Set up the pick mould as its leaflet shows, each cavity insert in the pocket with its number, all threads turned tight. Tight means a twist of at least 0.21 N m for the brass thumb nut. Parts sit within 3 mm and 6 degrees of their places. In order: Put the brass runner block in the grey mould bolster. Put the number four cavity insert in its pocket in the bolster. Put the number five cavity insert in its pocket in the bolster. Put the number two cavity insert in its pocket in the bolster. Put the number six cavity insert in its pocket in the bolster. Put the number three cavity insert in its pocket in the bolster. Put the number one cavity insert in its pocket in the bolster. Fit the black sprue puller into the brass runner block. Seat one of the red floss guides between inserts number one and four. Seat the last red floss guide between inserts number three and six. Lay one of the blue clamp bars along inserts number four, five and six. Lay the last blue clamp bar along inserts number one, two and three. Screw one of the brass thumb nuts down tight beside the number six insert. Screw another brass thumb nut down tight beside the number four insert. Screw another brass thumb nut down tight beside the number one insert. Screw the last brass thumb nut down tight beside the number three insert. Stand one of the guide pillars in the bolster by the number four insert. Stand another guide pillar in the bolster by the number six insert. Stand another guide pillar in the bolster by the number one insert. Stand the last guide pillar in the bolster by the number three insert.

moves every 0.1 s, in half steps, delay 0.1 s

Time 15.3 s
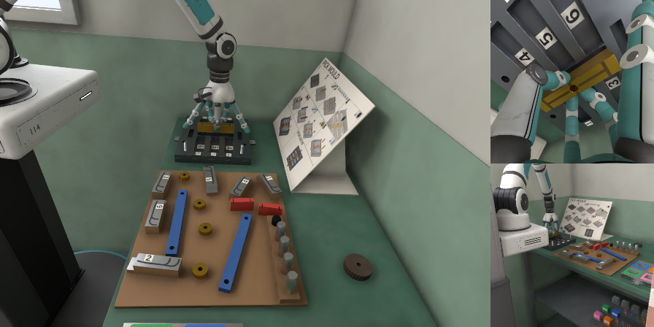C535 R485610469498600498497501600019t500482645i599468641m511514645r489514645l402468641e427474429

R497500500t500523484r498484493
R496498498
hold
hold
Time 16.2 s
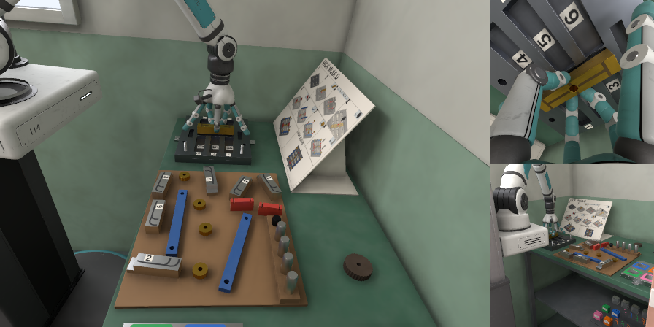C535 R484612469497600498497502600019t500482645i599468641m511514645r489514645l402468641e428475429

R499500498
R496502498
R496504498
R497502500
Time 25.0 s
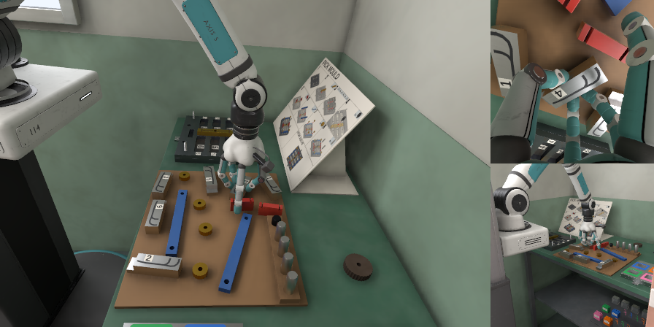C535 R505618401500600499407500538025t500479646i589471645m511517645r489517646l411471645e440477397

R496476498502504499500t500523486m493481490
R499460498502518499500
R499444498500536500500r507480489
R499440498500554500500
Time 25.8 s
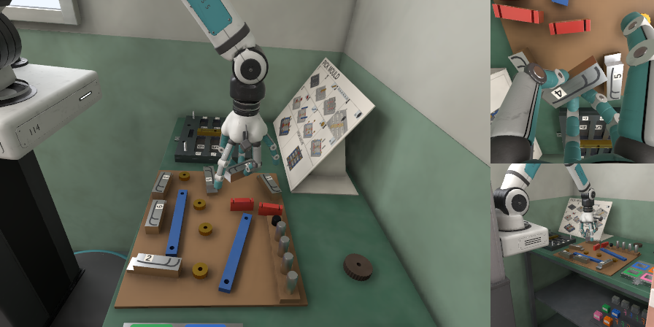C535 R505603401501600500446500584025t500479646i588471645m511517646r489517646l411471645e432469397

R498492501500580500500
R494496509500580500500
R495496523502580499500
R492494547502580499500
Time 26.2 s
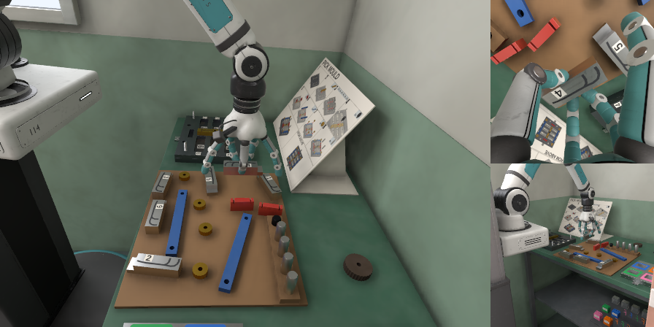C535 R505602403501600500504500600025t500479646i588471645m511517646r489517646l411471645e431468397

R485494569500580500500m495481489r506480488
R480496590500580500500
R481496601502578499500
R481496604503578500500
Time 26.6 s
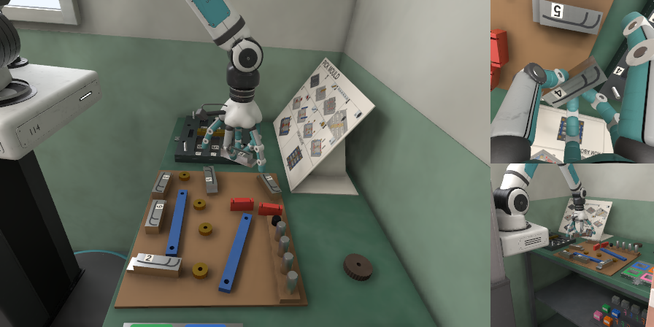C535 R502602419501600499560500580025t500479646i588471645m511516646r489516646l411471645e430468404

R479496605503578500500
R479504603500576500500t500524485r505480489
R480512597500574500500
R484524578503564500500
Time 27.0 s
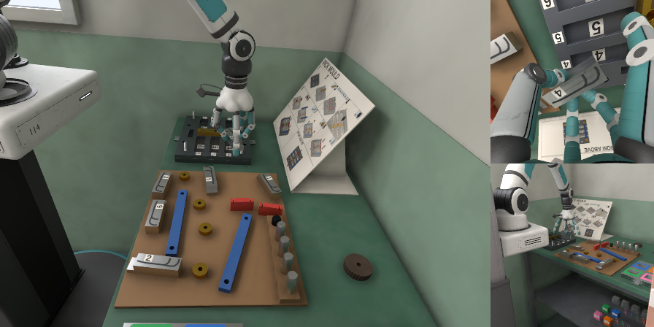C535 R498604442500600499594500535025t500479646i588471645m511516645r489516646l411471645e429469414

R490528556502550499500
R494526529502530499500
R497516510502512499500m496481490r505480489
R497504500
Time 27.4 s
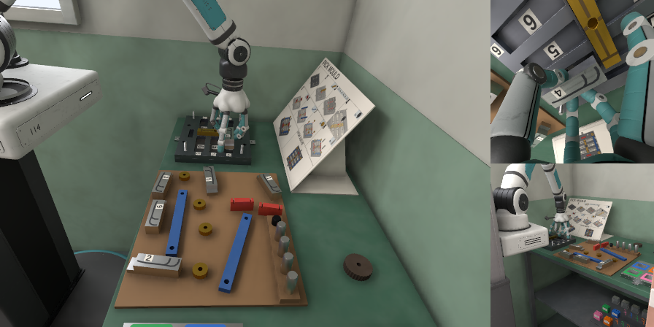C535 R496610453501600499600499504025t500478646i589471645m511516645r489516646l411471645e431474421

hold
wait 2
Rm497481490r504480490
hold
R498496497
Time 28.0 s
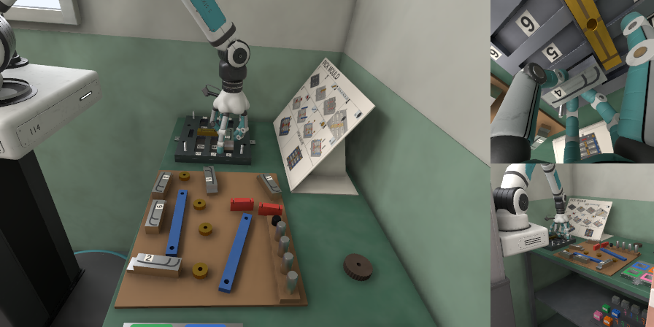C535 R496611453501600500600499504025t500478646i589471645m511516645r489516646l411471645e432474422

hold
hold
R499496498500502500500
hold
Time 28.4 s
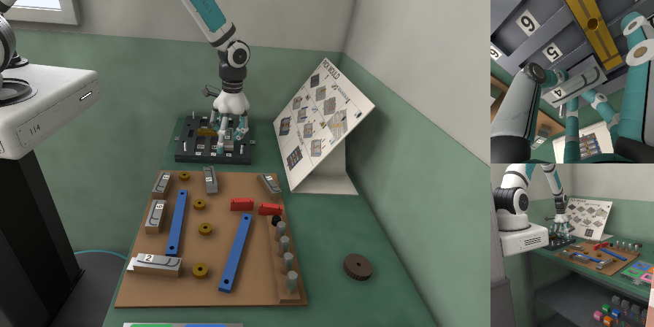C535 R496611453501600500600499504025t500478647i589471645m511516645r489516646l411471645e432474422

hold
R497496500501500502500
R500498500503500505500
R500500500t500525484m498481490r503480489
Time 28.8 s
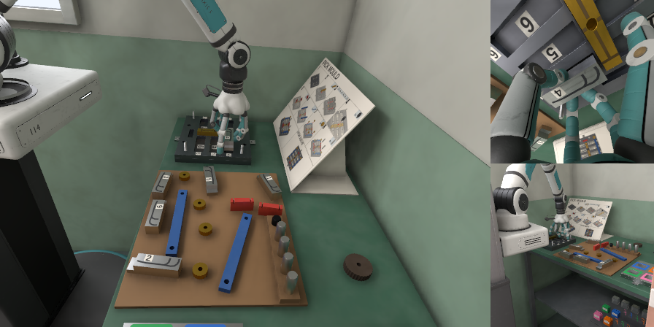C535 R496612453500600500600500503025t500478647i589471645m511516645r489516646l411471645e432475422

R499500498501500502500
R497500500
R499502498
R499504498
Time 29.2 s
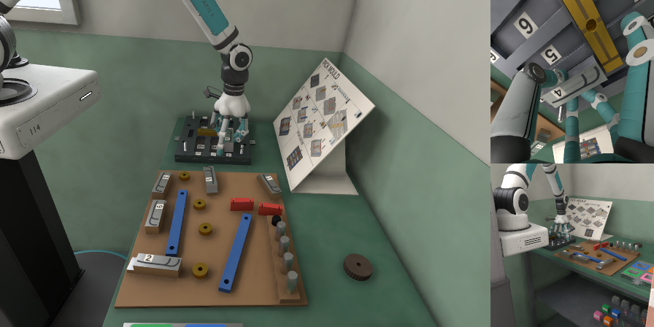C535 R496613454498600501600502503025t500478647i589471645m512516645r489516646l411471645e433476422

R499504498
R497504500
R497504500m498482491r502481490
R497504500
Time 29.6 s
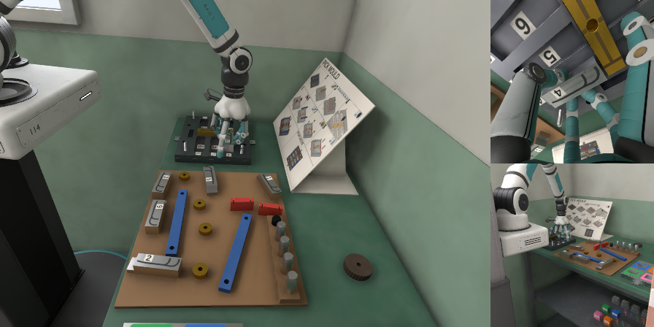C535 R496615454498600501600502503025t500478647i589471645m511516645r488516646l411471645e434477422

R497504500
hold
hold
R499496498
Rm499481491r502481491
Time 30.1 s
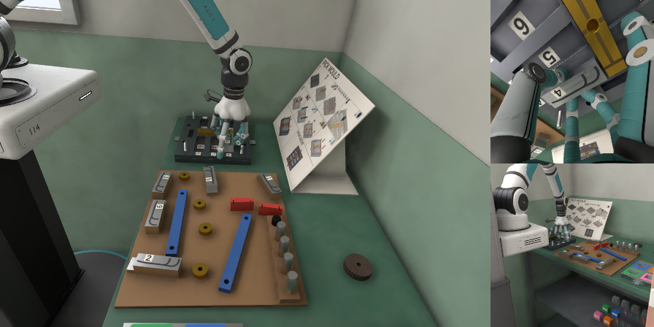C535 R496615454498600501600502503025t500478646i589471645m511516645r488516646l411471645e435478423

hold
hold
R499494498
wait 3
R496498498t500521488m497486494r503485493
Rt500508496m500494498r500494498
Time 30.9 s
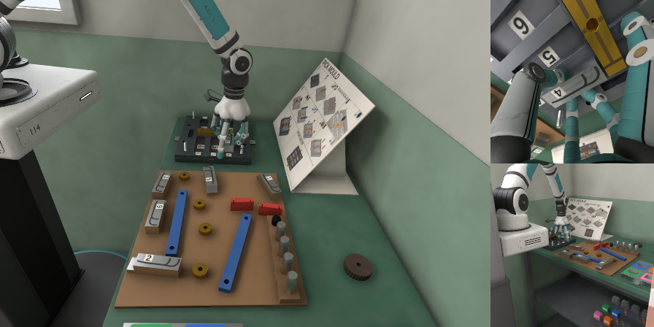C535 R496615454498600501600502503025t500478646i588471645m512516645r488516646l411471645e435478422

Rt500499500m501500500r499500500
Rr499500500
Rm501500500r499501500
Rt500500499m501500500
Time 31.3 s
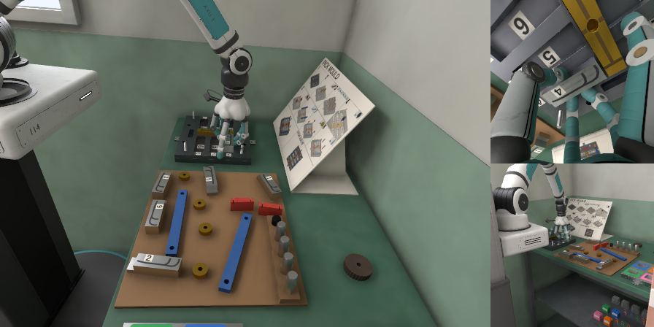C535 R496615454498600501600502503028t500476647i588471645m512517646r488517646l411471645e435478422

Rt500498500i503499499m502502500r497503500l497499499
Rt500497499m503503499r496503500
Rr496503500
R499498498t500499500r497503500
Rt500501500
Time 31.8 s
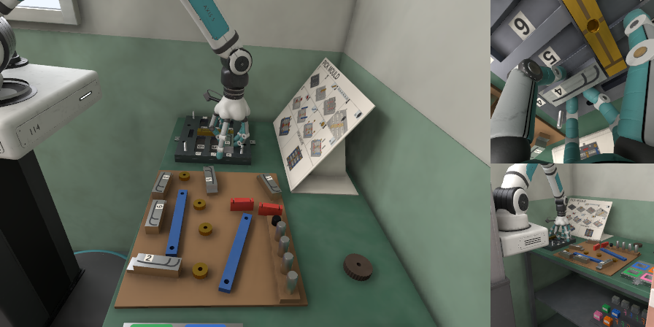C535 R496615454498600501600502503035t500473646i591470644m514520645r485520646l408470644e435478422

Rm500500501
hold
Rm499499500r500500501
Rr501499501
Rr501499500
R497496500r501499500
R497492500r501499500
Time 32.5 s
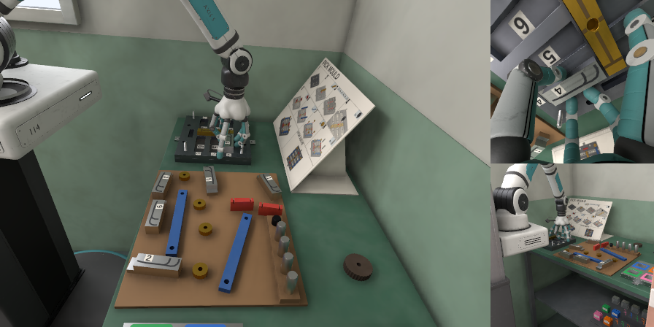C535 R496615453498600501600502503035t500474646i591470644m515520646r484521646l408470644e435478422

R497478495499500498500i505499497l495498497
R495464489499498498500i512496493m501501500r500501500l488496492
R490460468499496498500i513496492m501501500l485495490
R484466445499494498500t500499500i512496492m501501501l486495490
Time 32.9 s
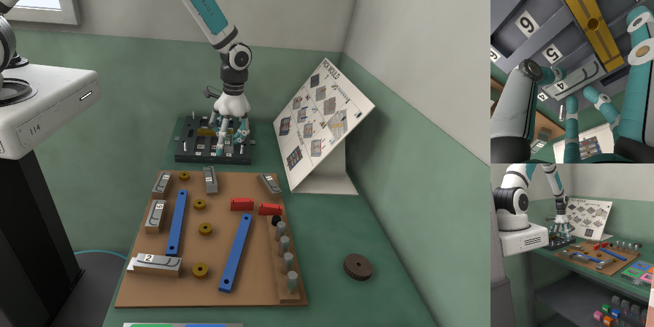C535 R496611453499600500600501503035t500474646i596468641m515520646r485520646l404469641e433475421

R479480425499492498500i510497492l490497493
R476492407500490500500i508498494m500501501l494498495
R472496398500490500500i505499495
R471498396500490500500
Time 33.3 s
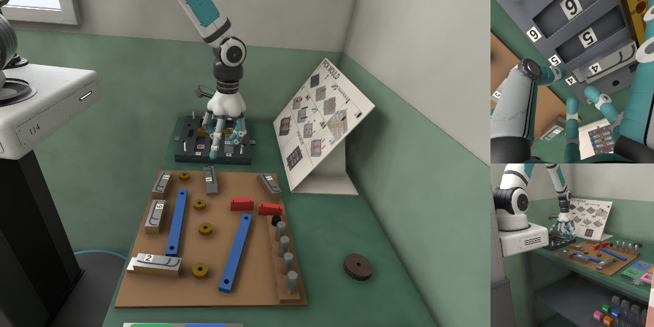C535 R492607437500600500600500509037t500473646i610464632m516521647r485521646l388464630e428468413

R471500400500490500500i501500499l497499497
R474504408500490500500
R480510426497492500500
R485516447497494500500
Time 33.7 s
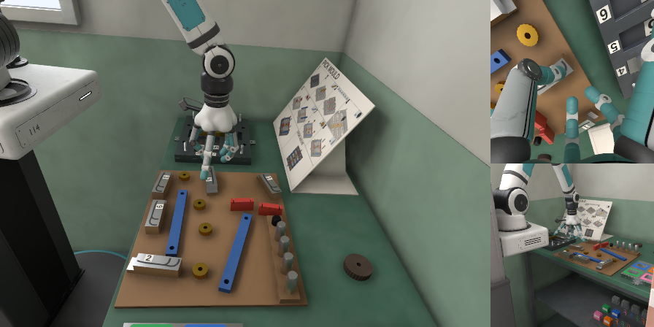C535 R486607416500600501599500517037t500473646i613464629m515522647r485521646l389464631e425464403

R492514471
R495510489500498500500
R498504497
hold
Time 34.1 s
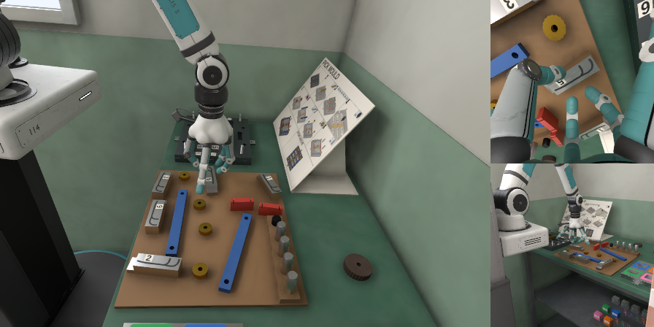C535 R485610409500600500598500520037t500473646i612464629m515522647r485521646l388464630e426465401

R499498498
hold
Rt500498501m501502500r499502501
R499500496m502502500
R501504494t500498500
R501512494r499501500
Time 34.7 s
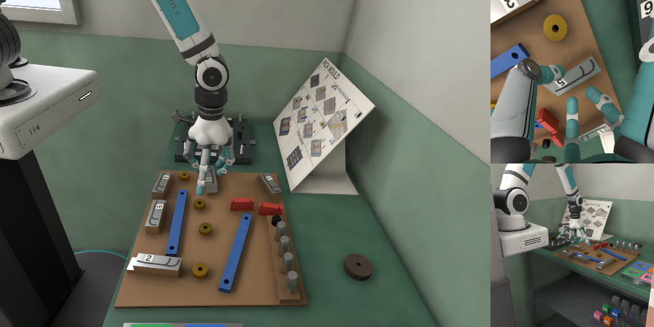C535 R485611408500600500598500520040t500472647i612464629m516523647r484523647l388464630e426465400

R499520496
R499524498
R497522500
R497516500
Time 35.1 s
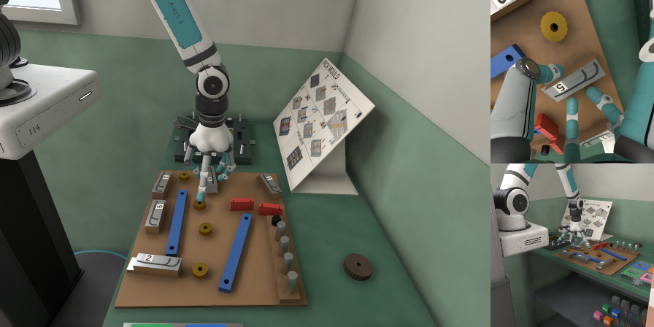C535 R485616408500600500598500520042t500471646i612464629m517524647r483523647l388464630e430467401

R498510497
hold
hold
R497498500
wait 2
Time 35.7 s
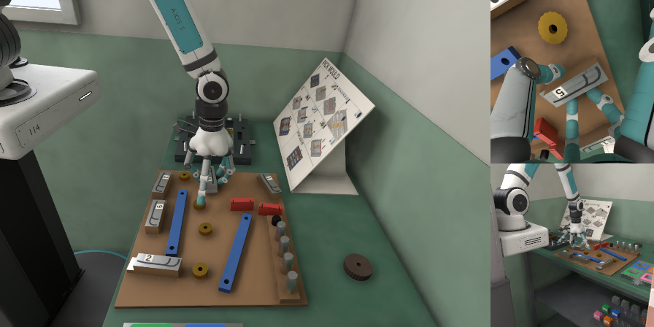C535 R485618408500600500598500520042t500471646i612464629m517524647r483523647l388464630e431469401

hold
Rt500503500m498497500r502497500l499500499
Rt500506500m496494500r504494500
Rt500509500m494492500r506492500
Rt500507500m496495499r504495499l498499498
Rt500505500m498497499r501499499
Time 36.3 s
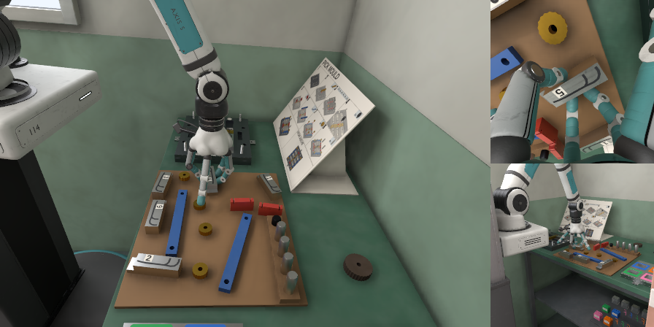C535 R485618408500600500598500520030t500477647i612464629m513519647r487519648l389464631e431469401

Rt500507496i499500501m496493496r505493496l499499499
Rt500516490i495501504m491486491r509485491l502501502
Rt500522485i494502505m487481487r513480487l506502505
Rt500522486i494502505l508503506
Rt500522486i494502505m489482488l507502505
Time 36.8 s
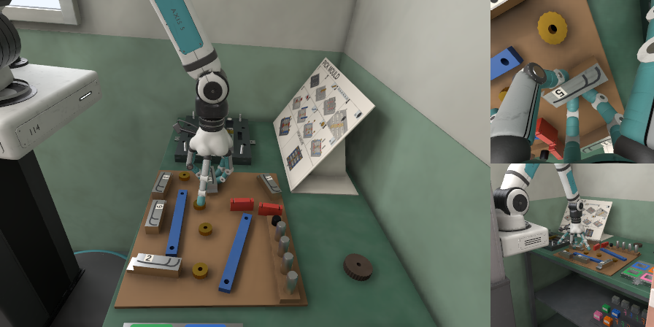C535 R485618408500600500598500520026t500479646i609465632m511517646r489517646l391465632e431469401

Ri494502505r511481488l506502505
Ri494502504m491481489r510481488l506502504
Ri494502504l506502504
R499494498i493502504r509481488
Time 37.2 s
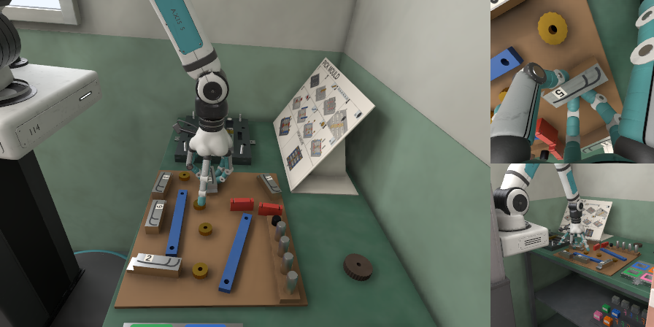C535 R485618408500600500598500520025t500479646i602467638m510517646r490517646l399467639e431469401

R498486501i493502504l505502503
R500474510500502500500i493502504m492481489l505502503
R498462528500504500500i493502504r509480488
R499452550500506500500
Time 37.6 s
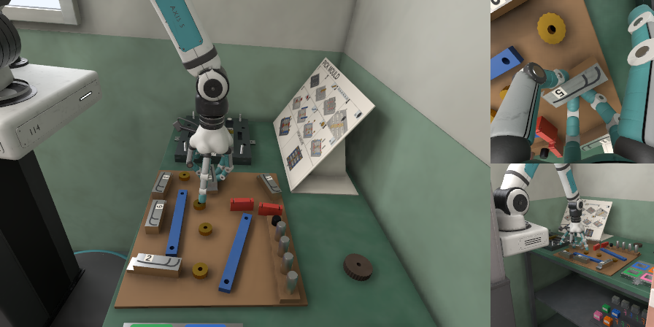C535 R485616409500600500598500520025t500479646i594469643m510517646r489517646l405469643e430468401

R497454576500508500500t500523486l502500501
R499464596500510500500
R498480609500512500500m493481489r508480489l502500501
R498492609500512500500
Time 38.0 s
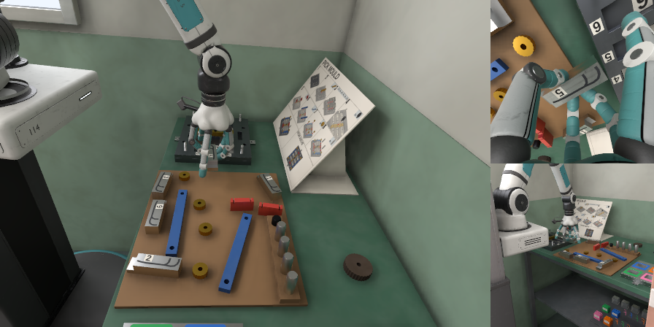C535 R485608425500600499599500514025t500479646i589471645m511517646r489517646l408470644e425465408

R498498604503510500500
R496504588503510500500
R497510566502508499500r507480488
R499514540
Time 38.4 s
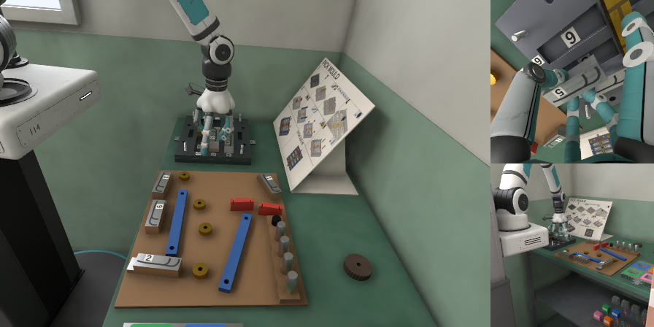C535 R485608447500600499600500505024t500479646i589471645m511516646r490517646l409470645e425468418

R500510517502502499500
R498504504
Rm494480489r506480488
hold
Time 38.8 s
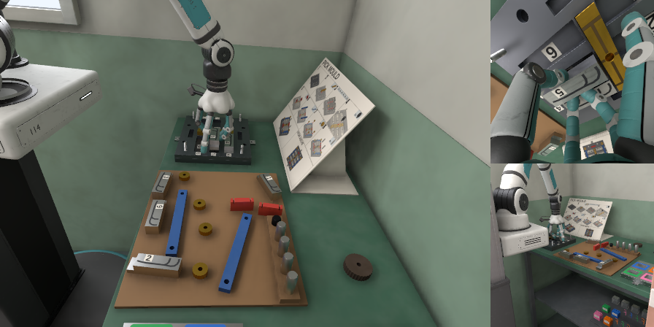C535 R485611453500600500600500503024t500479646i589471645m511516646r489516646l409470645e427470421

hold
hold
R498496497
R498498497
R498500497t500524485m495481489r505479488
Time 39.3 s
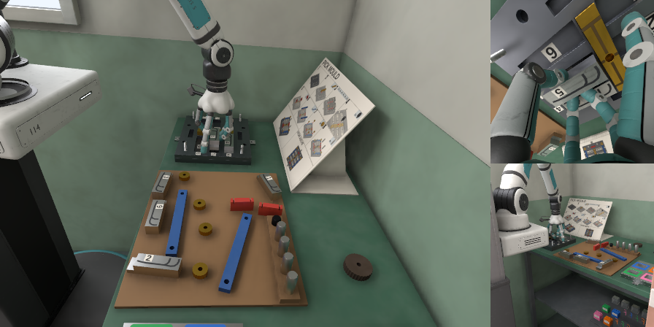C535 R485611453500600500600500503024t500478646i589471645m511516646r489516646l409470645e427470421

R496502498
R497502500
R497502500
R499504498
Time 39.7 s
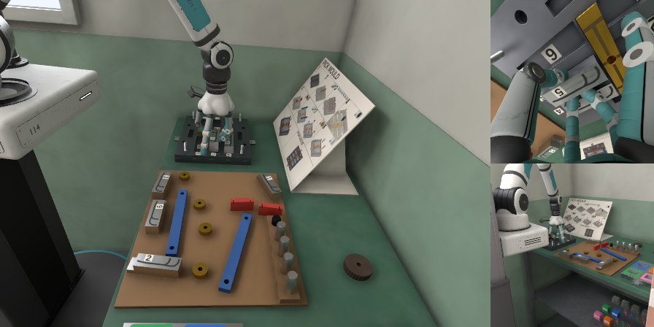C535 R484613453500600500600500503024t500478646i589471645m511516646r489516646l409470645e427471422

R499504498
R497504500m496481490r504479489
R497502500
R497500500
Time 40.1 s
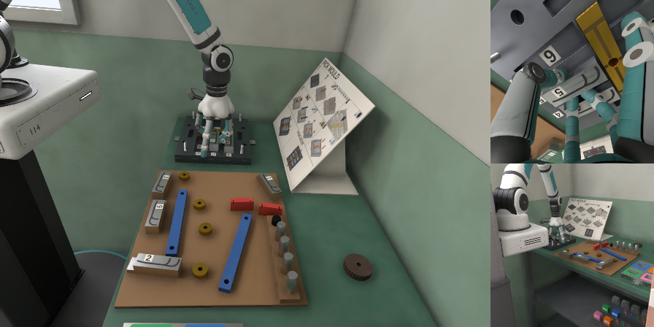C535 R484615453500600500600500503024t500478646i589471645m511516646r489516646l409470645e428472422

hold
R497498500498500501500
Rm497481491
hold
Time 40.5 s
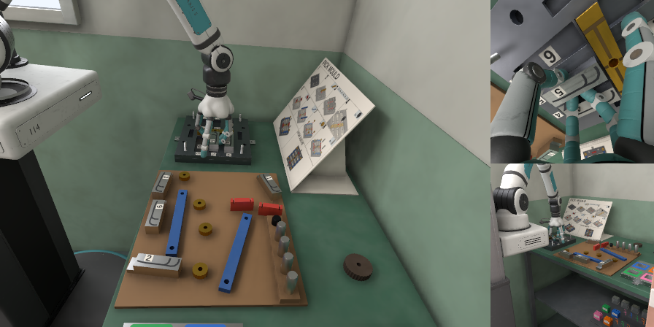C535 R484615453500600499600500503024t500478646i589471645m511516646r489516646l409470645e429472423

R499494498500500500500
hold
hold
Rt500525484m498481490r503480489
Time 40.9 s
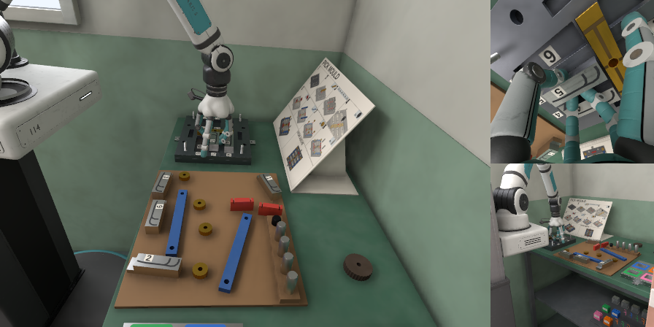C535 R485615453500600499600500503024t500478646i589471645m511516646r489516646l409470645e429472423

R497498500t500523486m495484491r506483490
Rt500511495m498492497r502492497
Rt500499500m501500500r500499500
Rm501500500r499500500
Rm501501500r499500500
Rt500500499r499501499
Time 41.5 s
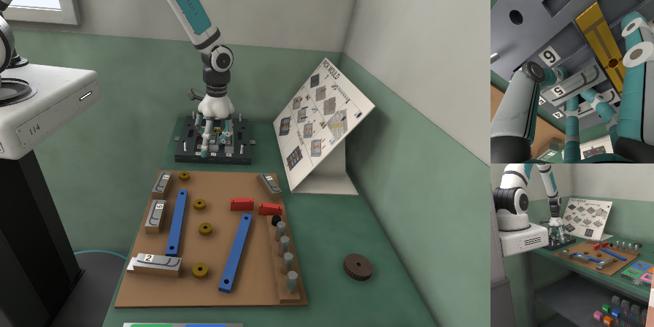C535 R484615453500600499600500503027t500475647i589471645m511517646r488517647l409470645e429472423

Rt500499499m502502500r499502499
Rt500497499m504503500r497503499
Rm504504500r497503500
Rt500499500m504504500r497503500
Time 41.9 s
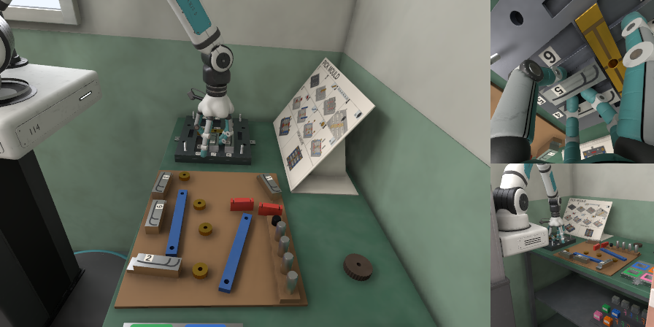C535 R484615453500600499600500503030t500474646i589471645m512518646r487518646l409470645e429472423

Rt500501501m504504501
Rt500502500r498503501
hold
Rr498503502
Rm503504502
hold
R499496491500498500500r498503502
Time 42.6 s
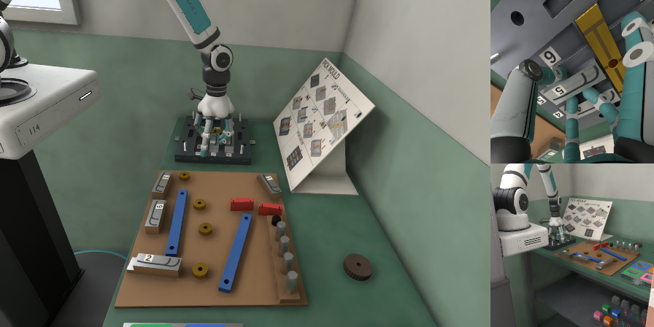C535 R484615453500600499600500503033t500475646i589471645m514519645r486519646l409470645e428472423

R496490481500492500500m503504502
R493480459503484500500m502503502
R487468433503476500500i503499499m500501500l497499499
R483464409500468500500i505498497m499499499r500500499l493498496
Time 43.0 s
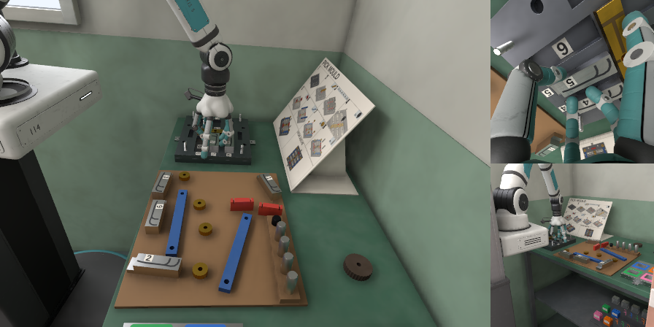C535 R484612447500600500599500512038t500475646i590471645m517523647r484522647l409470645e427470420

R481468396500462500500t500499500i513496492l489497493
R479480390501462502500i513496492l491497494
R478492386498462501500t500499501i513496491l490497492
R480498385498460501500i511497491l490497492
